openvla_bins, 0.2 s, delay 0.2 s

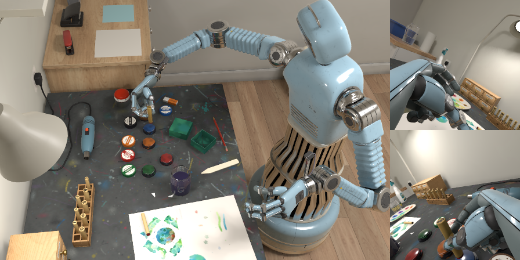R -180 -65 1582, 52 84 -14, -80 42 -42, 0, tips 17 72 127, 17 100 128, 7 68 69, -10 64 60, -22 62 53. L 179 206 1251, -90 -6 43, 41 -49 77, 75, tips 16 -43 128, 26 -135 127, 6 -135 127, -9 -63 71, -21 -61 63. Camera 1216, 4 -67 -74

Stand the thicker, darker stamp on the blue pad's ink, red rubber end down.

127 130 130 125 127 129 0 128 128 128 128 128 128 128 128 128 128 128 128 128 128 128 128 128 128 128 128 128 177 128 128 128 128 128 128 128 128 128 128 128 128 128 128 128
